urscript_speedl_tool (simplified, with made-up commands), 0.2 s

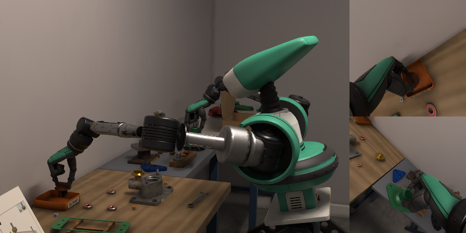R 87 404 2004, 0 100 -2, -99 0 15, 14, tips 15 27 124, 15 67 125, 7 45 62, -10 43 56, -22 42 51. L -365 496 1558, -1 100 0, 97 1 -26, 15, tips 15 -25 124, 15 -67 125, 7 -45 62, -10 -42 56, -22 -42 51. Base. Camera 575, 0 17 99, 100 -1 0

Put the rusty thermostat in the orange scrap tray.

right: speedl(in_tool([0.000, 0.000, 0.000, 0.00, 0.00, 0.00]), a=5)
right: rq_move(254)
right: set_thumb([0.000, 0.000, 0.000])
right: set_index([0.000, 0.000, 0.000])
right: set_middle([0.000, 0.000, 0.000])
right: set_ring([0.000, 0.000, 0.000])
right: set_little([0.000, 0.000, 0.000])
left: speedl(in_tool([0.001, 0.002, 0.026, 0.00, 0.00, 0.00]), a=5)
left: rq_move(254)
left: set_thumb([0.000, 0.000, 0.000])
left: set_index([0.000, 0.000, 0.000])
left: set_middle([0.000, 0.000, 0.000])
left: set_ring([0.000, 0.000, 0.000])
left: set_little([0.000, 0.000, 0.000])
set_base([0.000, 0.000, 0.00])
